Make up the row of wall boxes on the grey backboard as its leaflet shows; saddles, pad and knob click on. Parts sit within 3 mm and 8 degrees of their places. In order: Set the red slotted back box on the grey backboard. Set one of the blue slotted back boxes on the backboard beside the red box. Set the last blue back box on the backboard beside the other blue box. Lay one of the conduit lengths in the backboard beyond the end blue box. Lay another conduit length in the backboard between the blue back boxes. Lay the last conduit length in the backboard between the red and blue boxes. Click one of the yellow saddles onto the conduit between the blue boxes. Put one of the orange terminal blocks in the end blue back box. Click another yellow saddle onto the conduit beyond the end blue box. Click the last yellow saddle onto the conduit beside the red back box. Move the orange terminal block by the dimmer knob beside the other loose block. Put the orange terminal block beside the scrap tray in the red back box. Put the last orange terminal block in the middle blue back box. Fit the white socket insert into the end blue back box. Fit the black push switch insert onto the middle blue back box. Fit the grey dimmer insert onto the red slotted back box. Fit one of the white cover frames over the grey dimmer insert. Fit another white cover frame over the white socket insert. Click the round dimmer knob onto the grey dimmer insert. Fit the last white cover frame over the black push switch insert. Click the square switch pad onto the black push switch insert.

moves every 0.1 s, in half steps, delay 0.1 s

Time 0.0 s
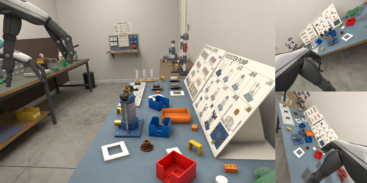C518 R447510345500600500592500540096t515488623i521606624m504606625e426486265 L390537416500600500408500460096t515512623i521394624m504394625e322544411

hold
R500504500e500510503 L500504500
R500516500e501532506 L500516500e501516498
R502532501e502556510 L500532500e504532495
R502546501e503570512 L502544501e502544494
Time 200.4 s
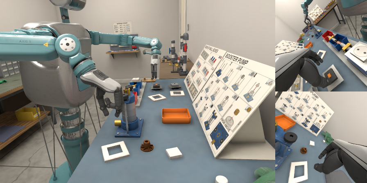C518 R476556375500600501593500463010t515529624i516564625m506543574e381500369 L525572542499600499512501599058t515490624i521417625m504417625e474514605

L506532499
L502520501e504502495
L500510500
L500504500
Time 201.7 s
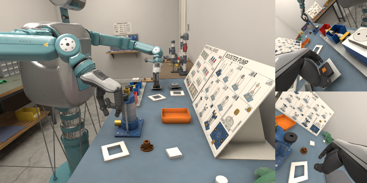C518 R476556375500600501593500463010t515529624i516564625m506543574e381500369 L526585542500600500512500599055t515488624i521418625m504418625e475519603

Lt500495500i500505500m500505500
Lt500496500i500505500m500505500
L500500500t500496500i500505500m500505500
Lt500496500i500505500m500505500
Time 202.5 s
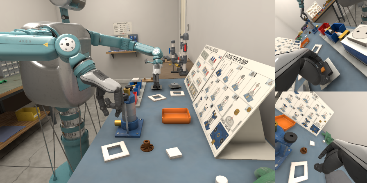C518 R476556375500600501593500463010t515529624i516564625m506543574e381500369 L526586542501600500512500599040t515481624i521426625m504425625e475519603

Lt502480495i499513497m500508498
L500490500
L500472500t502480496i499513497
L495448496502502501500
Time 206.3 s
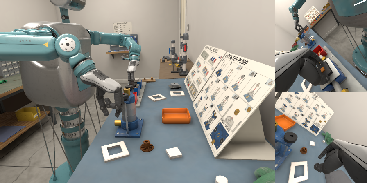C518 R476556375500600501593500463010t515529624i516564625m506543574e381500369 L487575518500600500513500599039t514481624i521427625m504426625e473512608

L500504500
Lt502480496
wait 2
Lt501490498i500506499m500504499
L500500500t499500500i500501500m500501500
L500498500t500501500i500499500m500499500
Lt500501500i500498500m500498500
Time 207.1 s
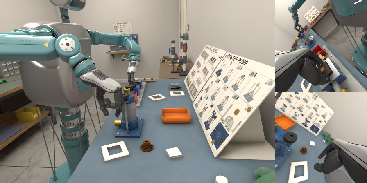C518 R476556375500600501593500463010t515529624i516564625m506543574e381500369 L487575518500600500513500599042t514483624i521426625m504426625e473512608

Lt500501500i500497500m500497500
Lt500502500i500497500m500497500
Lt500505500i500495500m500495500
Lt501504500
Lt501502500
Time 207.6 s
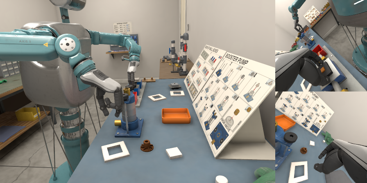C518 R476556375500600501593500463010t515529624i516564625m506543574e381500369 L487575518500600500513500599050t514486624i521421625m504421625e473512608

L500492500t501503500i500496500m500497500
L500478500e500482503
L502468501500494500500t500502500
L504466501500486500500
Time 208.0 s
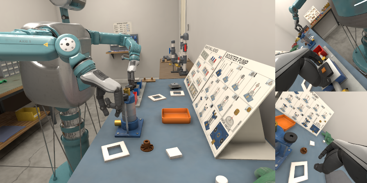C518 R476556375500600501593500463010t515529624i516564625m506543574e381500369 L487572518500600500512500599057t515489624i521417625m504417625e472509609

L512464504500478500500
L525464510500470500500
L540472514500466500500
L553486517500462500500
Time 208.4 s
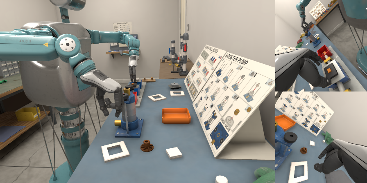C518 R476556375500600501593500463010t515529624i516564625m506543574e381500369 L490565519500600500494500600057t515490624i521417625m504417625e471506611

L561496520500460500500
L562502522500460500500
L561504520500462500500
L561504520501462498500
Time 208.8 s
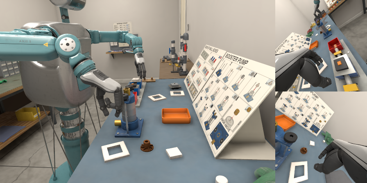C518 R476556375500600501593500463010t515529624i516564625m506543574e381500369 L503564523500600500467500594057t515490624i521417625m504417625e470506613

L561504520501460498500e504496495
L562506522500460500500e506496492
L562504522498460499500e506498492
L561506520501460498500
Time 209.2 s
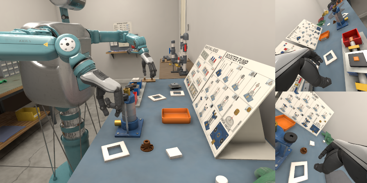C518 R476556375500600501593500463010t515529624i516564625m506543574e381500369 L516565528500600500441499581057t515490624i521417625m504417625e471505611

L561504520501462498500
L561504520500462500500
L562504522500460500500
L561504520501460498500
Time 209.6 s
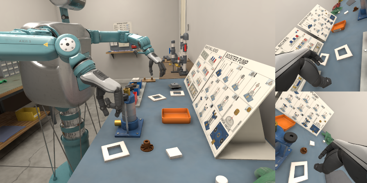C518 R476556375500600501593500463010t515529624i516564625m506543574e381500369 L527566532499600501423499564057t515490624i521417625m504417625e472506609

L561504520501460498500
L561506520498462499500
L562506522498462499500
L561504520501460498500e521498468
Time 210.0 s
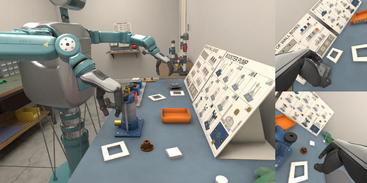C518 R476556375500600501593500463010t515529624i516564625m506543574e381500369 L542567537499600500407499536057t515490624i521417625m504417625e477508603

L559508519501460498500
L555518518501462498500
L543530517500466500500
L528536510500470500500
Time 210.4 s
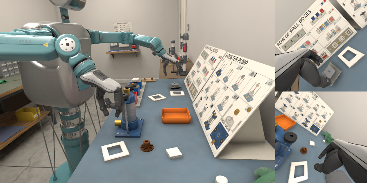C518 R476556375500600501593500463010t515529624i516564625m506543574e381500369 L554570541499600500400499508057t515490624i521417625m504417625e481509595

L513534506501476498500
L504528501501484498500
L503520500501490498500
L500516500500496500500
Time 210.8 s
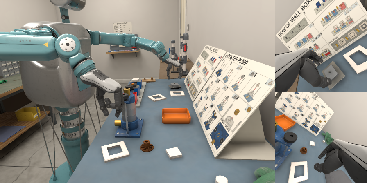C518 R476556375500600501593500463010t515529624i516564625m506543574e381500369 L556576542500600500400500492057t515490624i521417625m504417625e482513591

L500510500
hold
L500502500
hold
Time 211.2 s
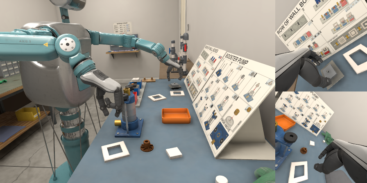C518 R476556375500600501593500463010t515529624i516564625m506543574e381500369 L557578542500600500400500491057t515490624i521417625m504417625e482514591

hold
hold
L500516500
L498530499
L498536499
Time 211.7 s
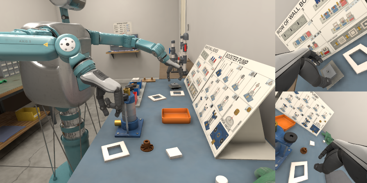C518 R476556375500600501593500463010t515529624i516564625m506543574e381500369 L556580542500600500400500492057t515490624i521417625m504417625e482515591

L498528499t500497500i500503500m501503500
L500520500t500494500i500505500m501505500
L500514500i500505500
Lt500495500i500505500m500505500
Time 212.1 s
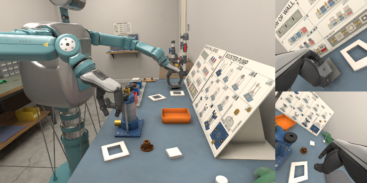C518 R476556375500600501593500463010t515529624i516564625m506543574e381500369 L556586542500600500400500492051t515486624i521420625m504420625e482518590

Lt500496500i500505500m500505500
Lt500496500i500505500m500505500
Lt500496500i500505500m500505500
Lt500499500i501500500m499500500
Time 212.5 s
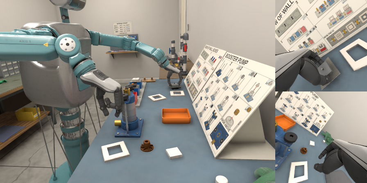C518 R476556375500600501593500463010t515529624i516564625m506543574e381500369 L556586541500600500400500492042t515483625i521425625m504426625e482518590

Lt500492498i500504499m500502499
Lt501484497i500508499m500504499
Lt501480496i499512498m500506498
Lm500507498
L500490500t501481496i500513497m500508498e502488501
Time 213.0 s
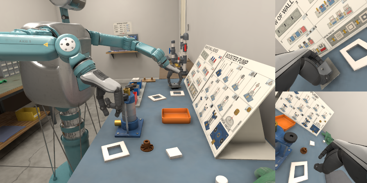C518 R476556375500600501593500463010t515529624i516564625m506543574e381500369 L556586541500600500400500492040t515480624i521426625m504425625e482518590

L498470499e502478507
L492452494500502500500e500474513
L480448484500504500500t501480496e499474514
L464452471500506500500
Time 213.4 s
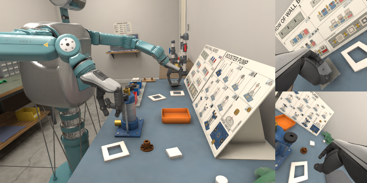C518 R476556375500600501593500463010t515529624i516564625m506543574e381500369 L555579541500600500400500492039t515481624i521426625m504426625e482513592

L445464456500506500500
L430476444500506500500
L422480437500506500500
L417480434500506500500
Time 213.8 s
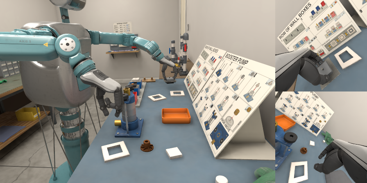C518 R476556375500600501593500463010t515529624i516564625m506543574e381500369 L543572531500600500400500497039t515481624i521426625m504426625e482511593

L416480432500508500500e509490479
L416482432500508503500e513490472
L417482434500506503500e514494463
L416482432500506500500e515498456
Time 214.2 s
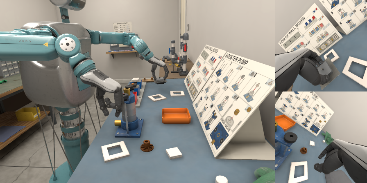C518 R476556375500600501593500463010t515529624i516564625m506543574e381500369 L525568517500600500400500502039t515481624i521426625m504426625e484510587

L416480432500508500500e514496450
L416482432500508500500e515498443
L416482432500508503500e514498434
L416482432500508503500e512498428
